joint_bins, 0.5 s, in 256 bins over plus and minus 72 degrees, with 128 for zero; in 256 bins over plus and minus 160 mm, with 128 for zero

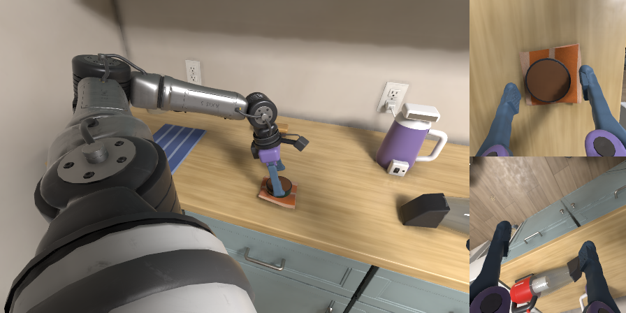R joints 98 2 -83 83 -83 98 -98, 442 56 1106, 0 0 -100, 0 100 0, 100. L joints 93 94 -109 110 -89 58 -21, 402 484 929, 25 -18 -95, -57 -82 0, 88. Torso joints 282. Camera 78 79 1385, 34 72 -60, 90 -43 0

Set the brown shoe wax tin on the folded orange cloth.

128 128 128 128 128 128 128 255 148 136 136 132 134 156 127 224 128
